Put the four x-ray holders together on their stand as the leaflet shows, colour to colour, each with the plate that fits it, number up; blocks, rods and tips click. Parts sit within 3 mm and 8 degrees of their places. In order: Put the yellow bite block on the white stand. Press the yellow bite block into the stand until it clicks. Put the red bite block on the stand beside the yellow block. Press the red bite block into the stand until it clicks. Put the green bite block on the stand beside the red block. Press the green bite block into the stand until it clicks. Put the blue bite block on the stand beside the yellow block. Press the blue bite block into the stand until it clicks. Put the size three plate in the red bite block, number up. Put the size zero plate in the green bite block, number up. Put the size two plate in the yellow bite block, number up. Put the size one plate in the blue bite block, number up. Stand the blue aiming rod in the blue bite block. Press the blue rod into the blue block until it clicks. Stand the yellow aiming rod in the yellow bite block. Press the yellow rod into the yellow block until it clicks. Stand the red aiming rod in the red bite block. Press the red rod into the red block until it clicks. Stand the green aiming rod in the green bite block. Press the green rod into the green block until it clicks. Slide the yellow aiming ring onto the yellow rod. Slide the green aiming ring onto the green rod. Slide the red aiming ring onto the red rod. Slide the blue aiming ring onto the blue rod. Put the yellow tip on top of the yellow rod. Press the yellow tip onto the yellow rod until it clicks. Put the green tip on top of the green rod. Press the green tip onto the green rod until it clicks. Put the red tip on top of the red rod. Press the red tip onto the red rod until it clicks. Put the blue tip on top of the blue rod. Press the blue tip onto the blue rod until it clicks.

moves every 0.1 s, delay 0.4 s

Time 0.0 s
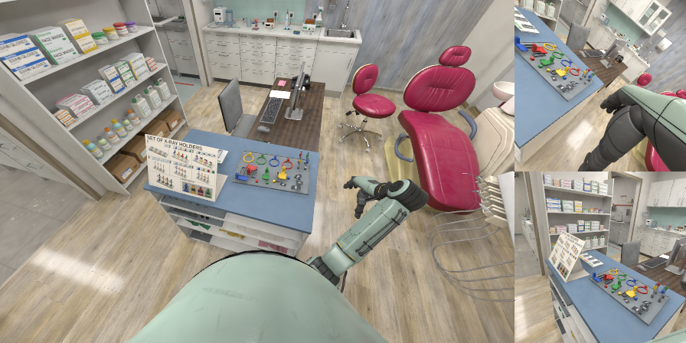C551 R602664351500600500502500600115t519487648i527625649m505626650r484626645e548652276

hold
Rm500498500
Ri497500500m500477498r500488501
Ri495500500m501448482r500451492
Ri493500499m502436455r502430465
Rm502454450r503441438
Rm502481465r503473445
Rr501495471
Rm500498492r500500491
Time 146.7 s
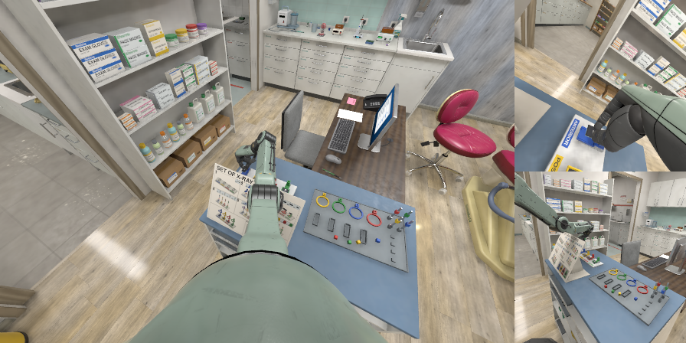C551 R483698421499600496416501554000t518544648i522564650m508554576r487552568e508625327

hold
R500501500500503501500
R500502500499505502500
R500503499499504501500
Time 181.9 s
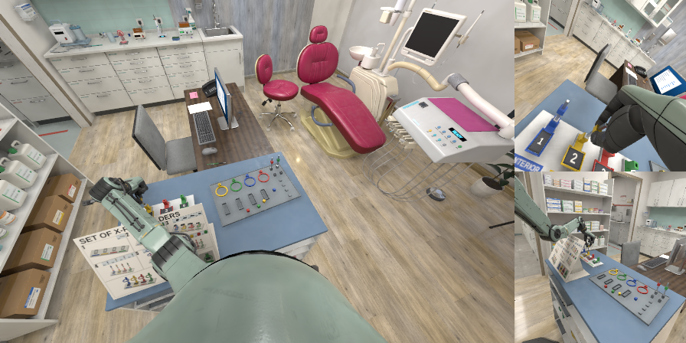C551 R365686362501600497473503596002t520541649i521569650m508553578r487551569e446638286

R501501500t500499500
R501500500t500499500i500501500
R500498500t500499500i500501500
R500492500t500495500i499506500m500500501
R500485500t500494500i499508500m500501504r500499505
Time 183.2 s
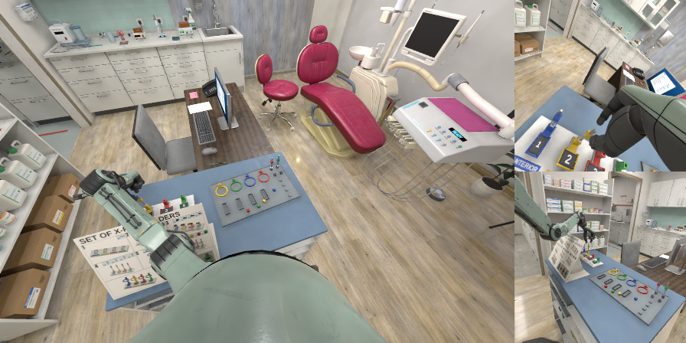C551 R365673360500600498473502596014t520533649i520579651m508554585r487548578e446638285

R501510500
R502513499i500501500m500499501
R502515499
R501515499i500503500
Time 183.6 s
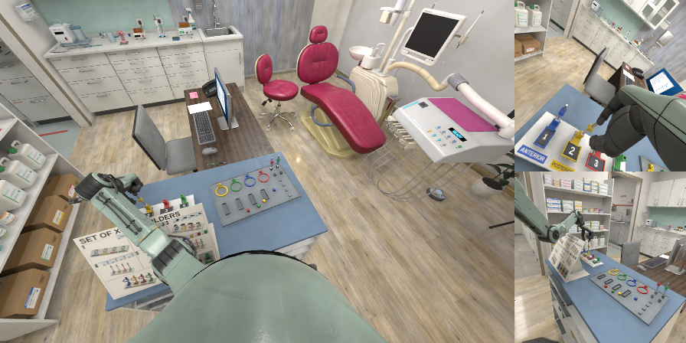C551 R366674356500600498473502596013t519533649i521578650m508553588r487548579e447640283

R501515499i499504501
hold
Ri499505502
Ri499506502
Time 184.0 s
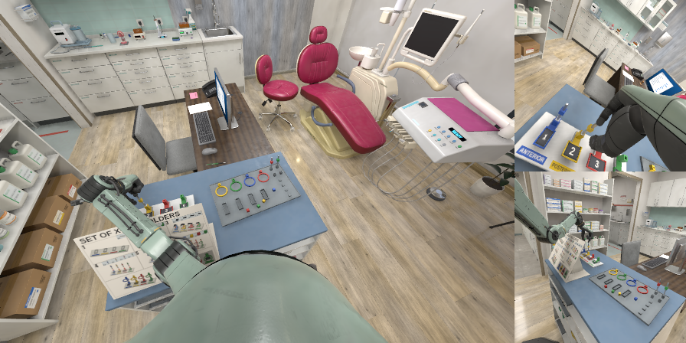C551 R366675357499600499473500596012t520533649i521576649m508552589r487548579e447641283

R501513499
R501506499i499507502
R502498499
R507491503i499505501
R515485508i499502500
R529486514i500497499
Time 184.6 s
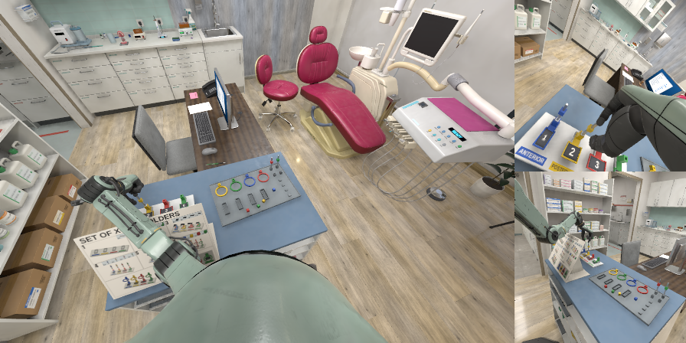C551 R366674357499600499473500596012t519533649i521577650m508552589r487548579e447641283

R542491520
R551495524500499500500
R553497526i500499500
R554499526500499499500i500499500
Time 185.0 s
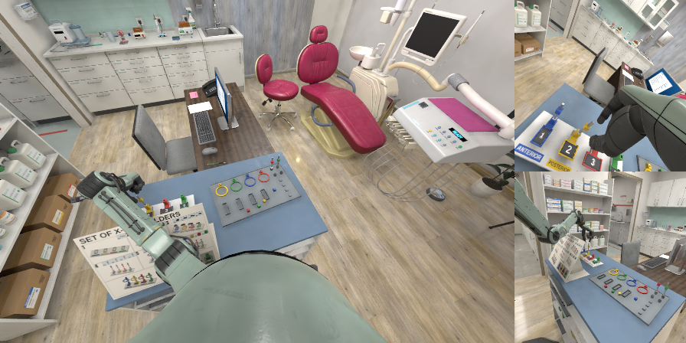C551 R371670358500600498473502596015t520533649i520582651m508552589r487548579e451642285

R555499526500499499500
R555499526500499500500
R555500526
R555500527
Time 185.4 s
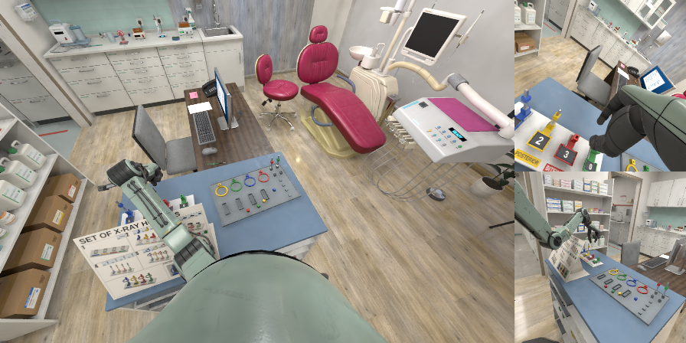C551 R393668369500600498472502596013t520533649i520579650m508552589r487548579e463647288

R555501526500499500500
R555502526
R554502526
R555502526500499499500
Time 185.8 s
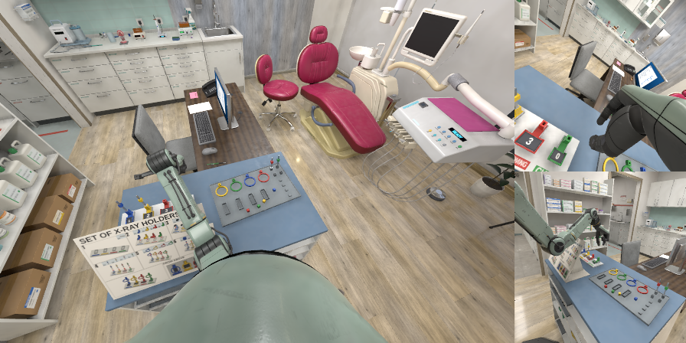C551 R417668381500600498470502595013t520533649i520579650m508552589r487548579e474650292

R555502526
R555502526501500500500
R555502526501500500500
R555504526501499500500
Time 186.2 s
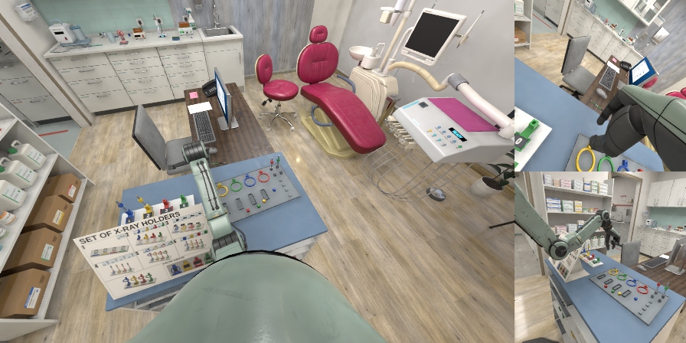C551 R441668393500600498469502595013t520533649i520579650m508552589r487548579e485650297

R554504526
R554504526
R555505526501499500500
R555505526
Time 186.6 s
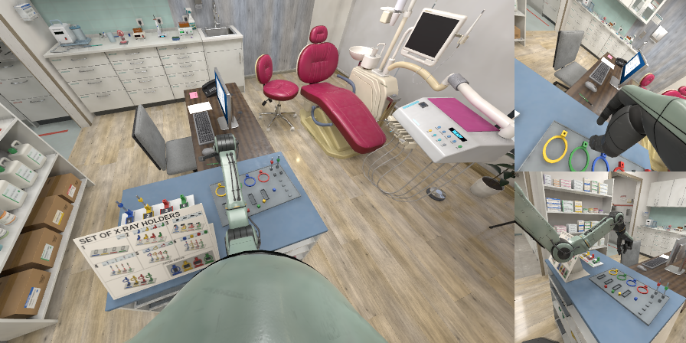C551 R466670405500600499468501595013t520533649i520579650m508552589r487548579e495648303

R554506526
R554507526
R553509525501499499500
R550512524
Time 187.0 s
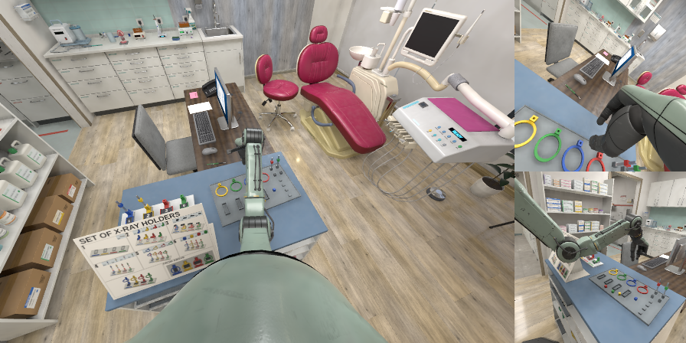C551 R490672417500600499466501594013t520533649i520579650m508552589r487548579e506642311

R544514520
R529514514501500500500
R514514507
R504509503
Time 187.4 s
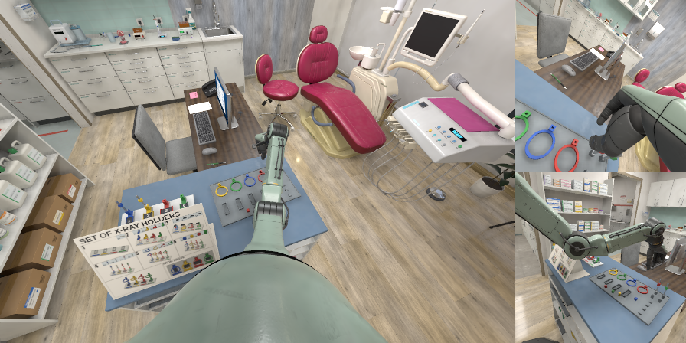C551 R513675428500600499465501594013t520533649i520579650m508552589r487548579e517632320

hold
hold
hold
hold
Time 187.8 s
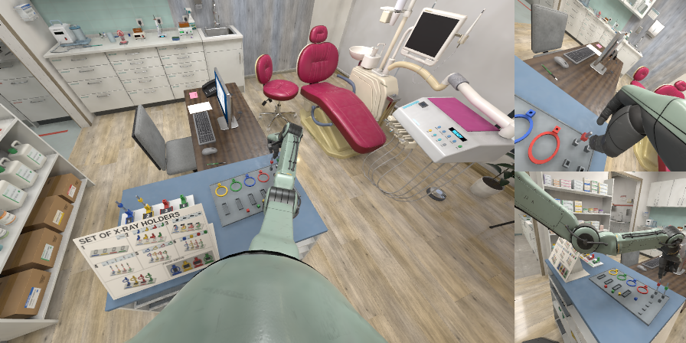C551 R524682434500600499465501594013t520533649i520579650m508552589r487548579e522627324

hold
hold
R499500499
hold
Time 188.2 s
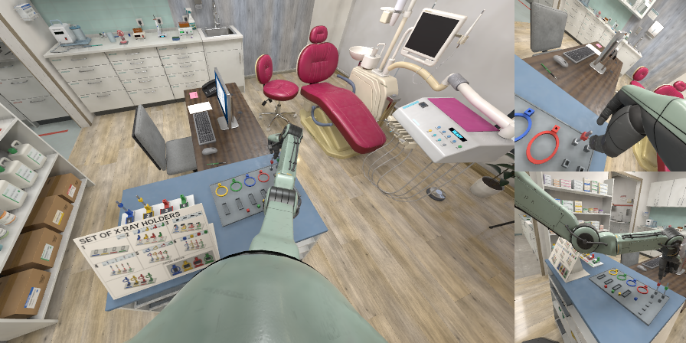C551 R524682434500600500465500594013t520533649i520579650m508552589r487548579e522627323

hold
hold
R499509499
R499519499
R498525499
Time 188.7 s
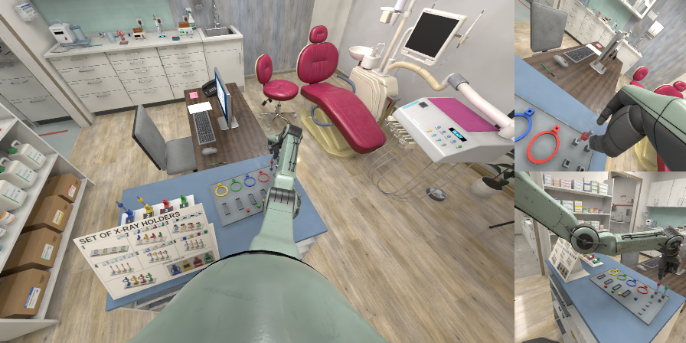C551 R524682434500600500465500594013t520533649i520579650m508552589r487548579e521628323

R499525500
R499522500
R500516500
R500508500
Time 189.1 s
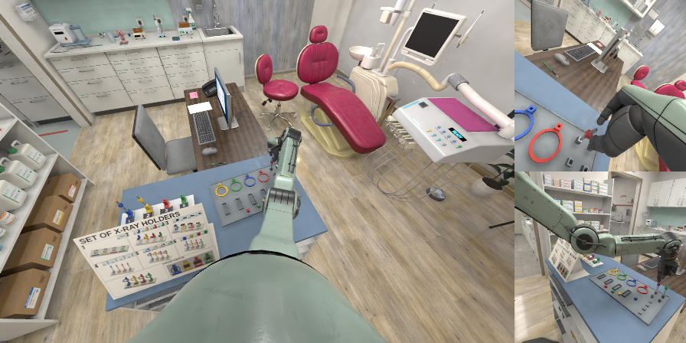C551 R524689434500600500465500594013t520533649i520579650m508552589r487548579e521628323

hold
R500500500
hold
Rt500503500i500497500
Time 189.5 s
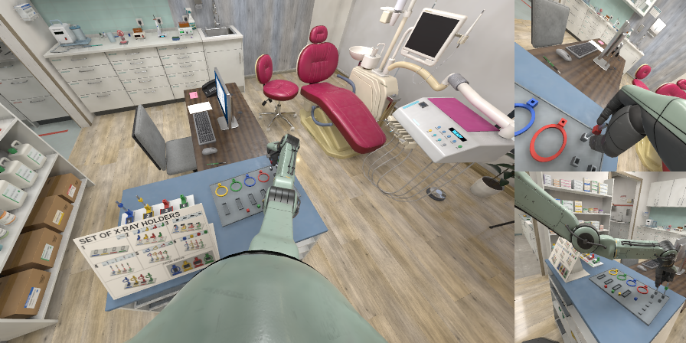C551 R524696433500600500465500594013t520533649i520579650m508552589r487548579e521627324

Rt500506500i501494500
Rt500506500i501494500
Rt500506500i501494500
Rt500506500i501494500
Rt500506500i501494500
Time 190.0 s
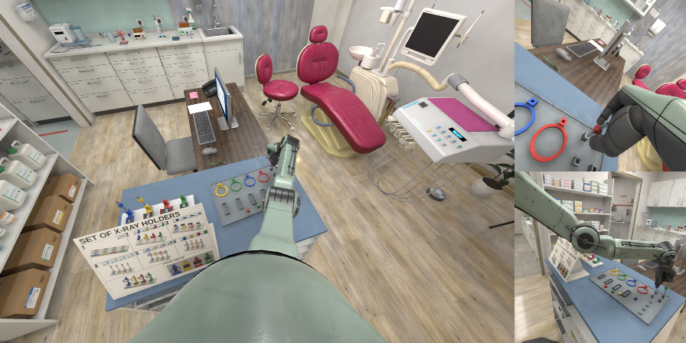C551 R524696434500600500465500594011t520535649i520577650m508552589r487548579e521627324

Rt500503499i500497499
Rt501506497i501493497m500500498r500501498
R500499500t501507497m500500496r500500496
R500490500t500509498i501492498
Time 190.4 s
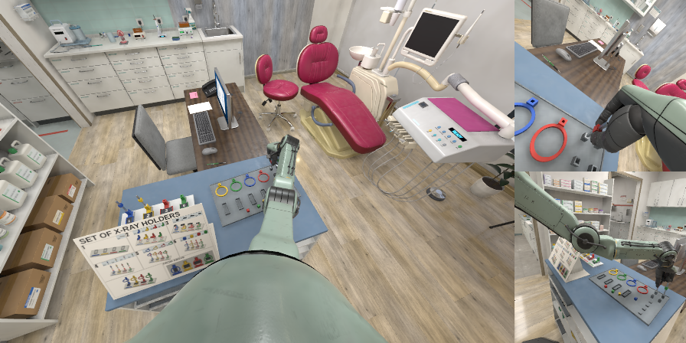C551 R524696434500600500465500594002t520541650i522571651m508552589r487548579e521627324

R498482499m500500496r500500497
R490478495500497501500m500500496r500500497
R479477491500493501500
R465479485500489500500t501508498m500500496r500500497
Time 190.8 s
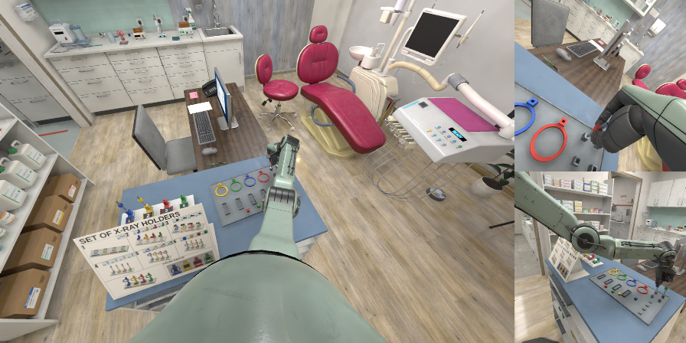C551 R524696433500600500465500594001t520541649i522570650m508552586r487548576e521628323

R452484479499486500500
R446488476499484500500m500501497r500501498
R445490475500483500500
R445492475500482501500m500501498r500501498
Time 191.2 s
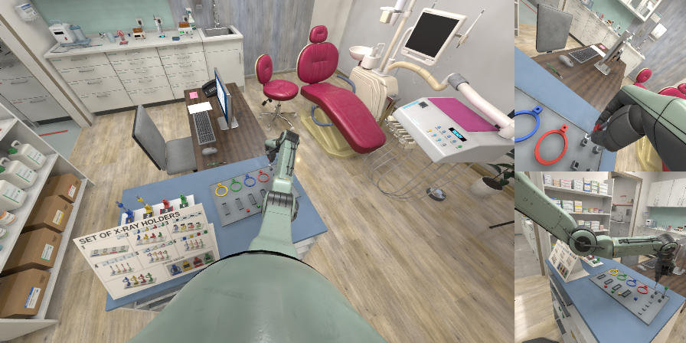C551 R517686431499600501459499591000t519542649i521570651m508552582r487548573e518633320

R444493475499482501500
R444494475499482501500t502508498r499502499
R444495475499482501500
R443496475499482501500
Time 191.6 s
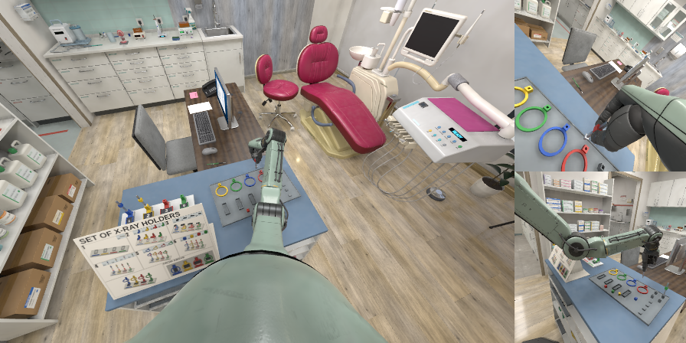C551 R494681420500600501438499578001t519542649i521570651m508553579r487549571e509640314

R443496475499483501500
R444496475499483501500
R444497475499482501500
R445497476500483501500
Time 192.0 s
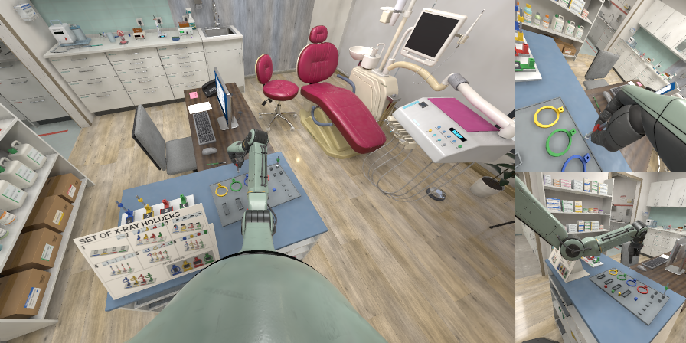C551 R470678408499600501419499559001t520542649i521570651m508554578r486551569e501642311

R444497476500483501500
R444498475499482501500
R444499475499483501500
R445500475500483501500
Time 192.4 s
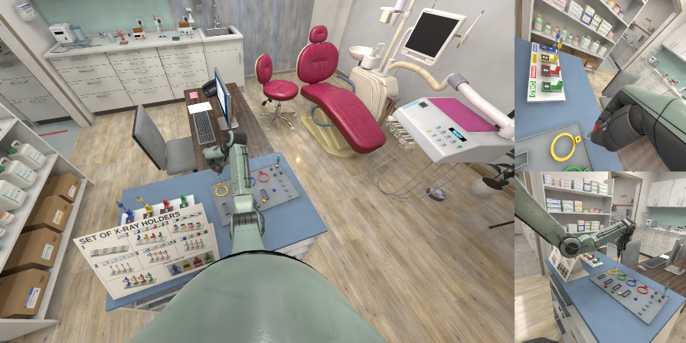C551 R445677397499600500407499536001t520542649i521570651m508554578r486551569e491643309

R445500476500483501500
R445500475499483501500
R446501475499483501500
R448504477500484501500
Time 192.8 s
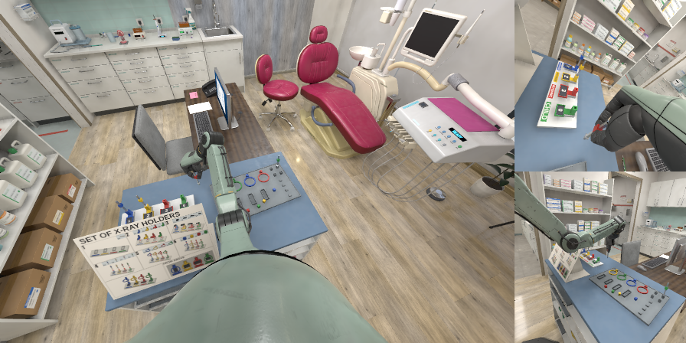C551 R421676386499600500401499511001t520542649i521570651m508554578r486551569e480639310

R454506480500486501500
R468508486500490501500
R483509492500495501500
R494506497500498501500
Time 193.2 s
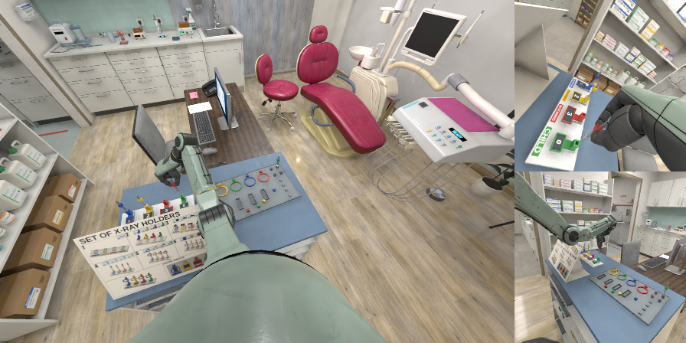C551 R397677375498600499401498484001t520542649i521570651m508554578r486551569e466632311

hold
hold
hold
R501502500501501501500
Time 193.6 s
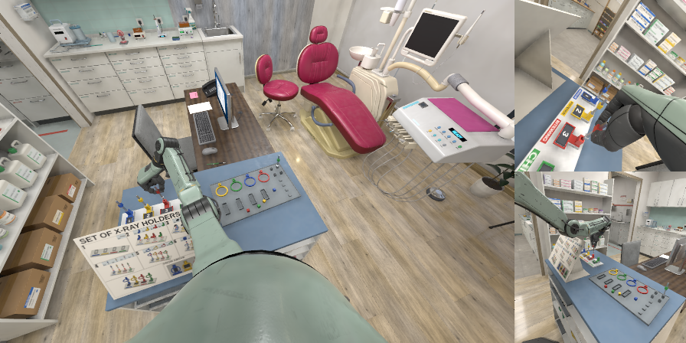C551 R385680369498600498404498471001t520542649i521570651m508554578r486551569e461627312

R502503500501502501500
R502503500
R500503500
R500504500
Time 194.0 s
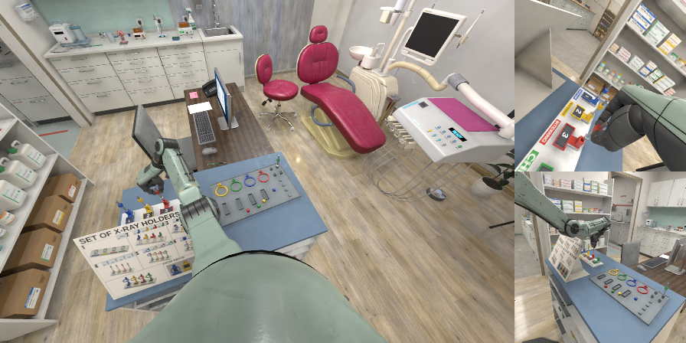C551 R385681369498600499404497471001t520542649i521570651m508554578r486551569e461628311

R500505500
R500506500
R500506500
R500505500
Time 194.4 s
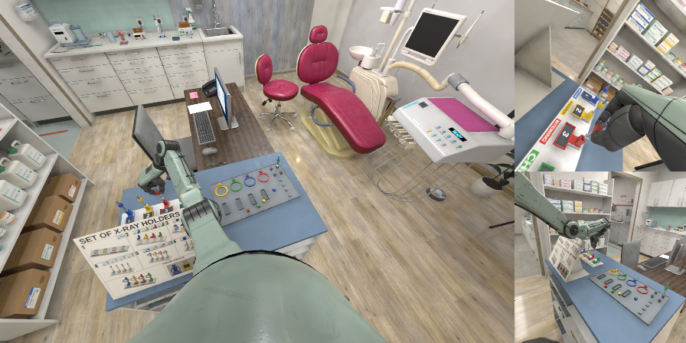C551 R385682369497600499404497473001t520542649i521570651m508554578r486551569e461629311

R500505500
hold
hold
hold
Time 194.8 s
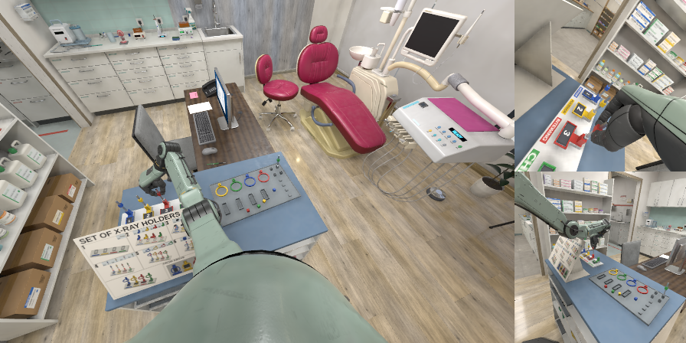C551 R385685369497600499404497473001t520542649i521570651m508554578r486551569e462629311

hold
R500501500t500506498i501494498
Rt500502499i500498499
R500501500t500499500i500501500
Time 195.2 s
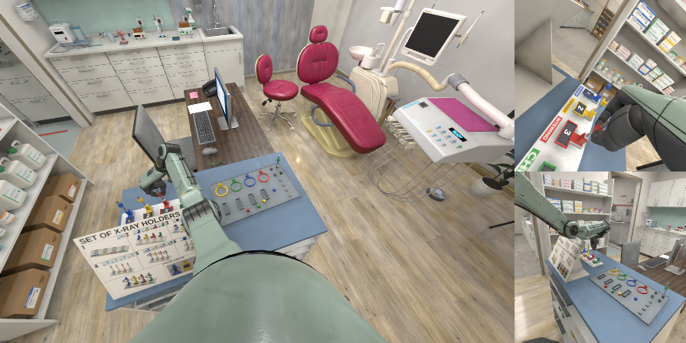C551 R385686369497600499404497473001t520542649i521570651m508554578r486551569e462629311

hold
Rt500499500i500501500
R501498499i500501500
R500493500t500497500i499503500
R500486500t500494500i499506500m500500502r500499503
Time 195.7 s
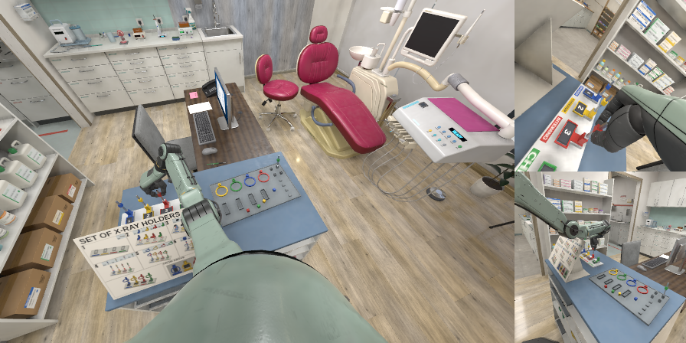C551 R385686369497600499404497473003t519541649i521572651m508554578r486551569e462629311

R500477500t500494500i499506500m500501505r500498506
R501473500m500499508r501498507
R505476502i500501499m500500505r501499506
R510483503r500499504
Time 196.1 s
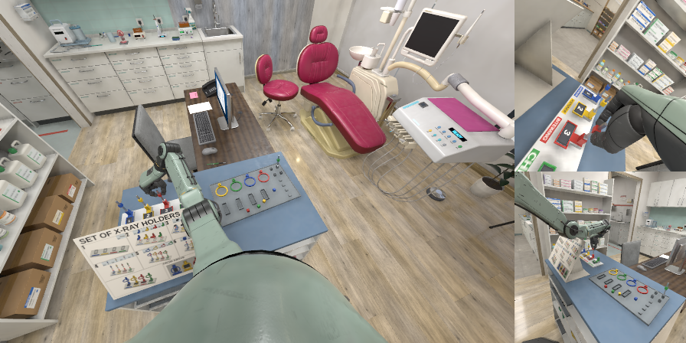C551 R385683369497600499404497473008t519537649i521575651m508554578r486551570e462629311

R512493504m500500503
R512502503m499500503
R507508501r500500501
R502510499m500500502
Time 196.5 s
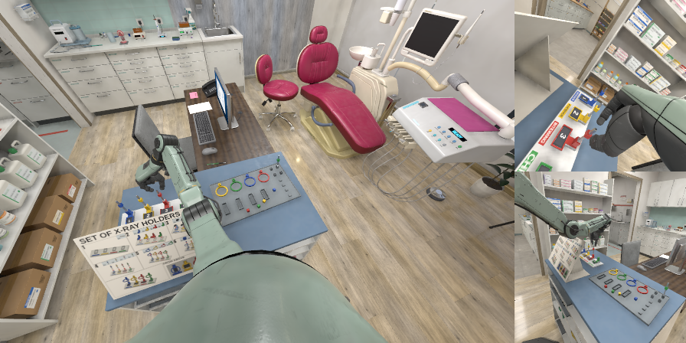C551 R387673370497600500404497473013t519534649i520578650m508553585r487549578e462629311

R500510499
R501512499
R501514499i499502501m500499501
R501515500i499503502
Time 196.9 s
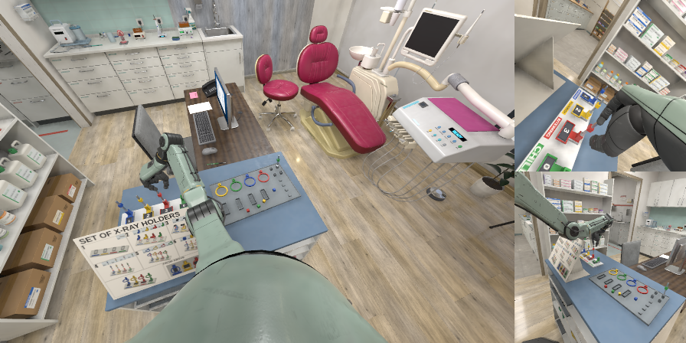C551 R390675371496600499404496473013t519534649i521577649m508553588r486548579e464630312

hold
Ri499504502
Ri499505501
R501516500
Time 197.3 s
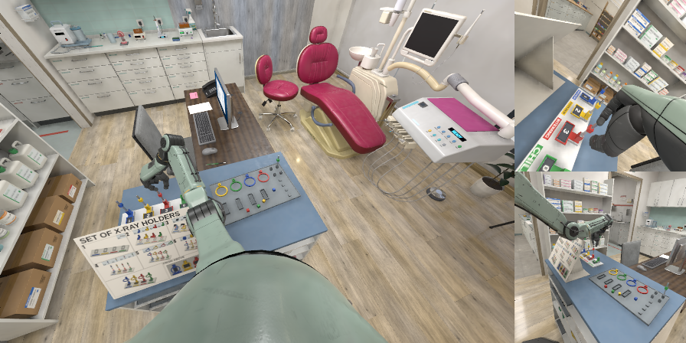C551 R389675371495600500404495473011t519534649i521576649m508552589r486548580e464631312

R501514499i499505501
R501507499i499505502
R502498500i499505502
R506490502500502498500
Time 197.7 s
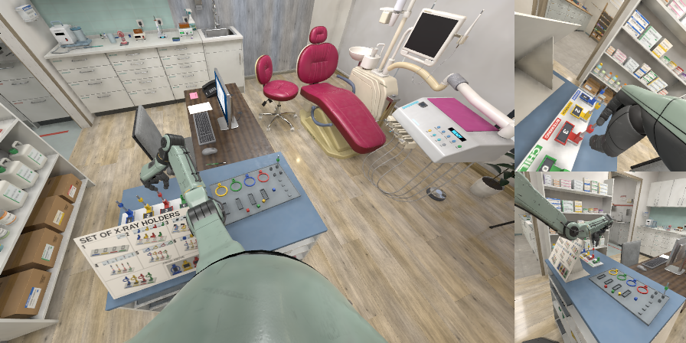C551 R389675371494600500404494473012t519534649i521577650m508552589r486548580e464631312

R513484506500504499500
R529485513500508500500i500498499
R544491519500512501500i500497499
R552496523499515501500
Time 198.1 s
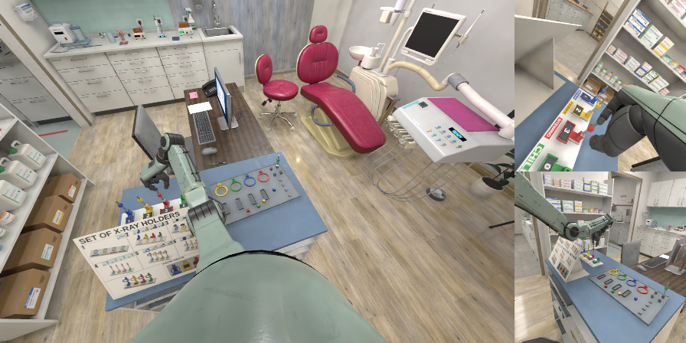C551 R392673370496600499403496474014t519534649i520581651m508552589r486548580e465631311

R553498525499516501500i500499499
R554499525500516501500
R554499524500516501500
R554499524500516500500
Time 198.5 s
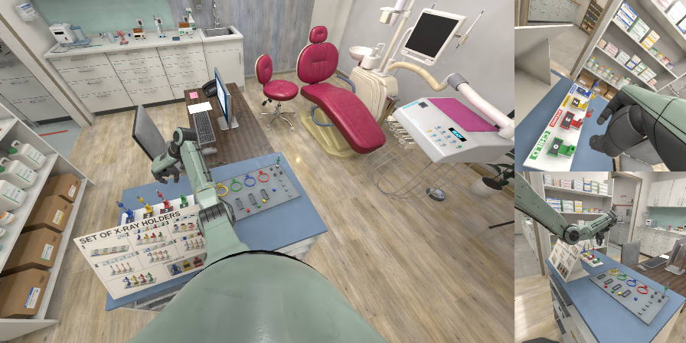C551 R408668379495600500401495491013t519534649i520579651m508552589r486548580e475636311

R554501524500516500500
R554501524500516500500
R554502524500516500500
R554502524501516501500
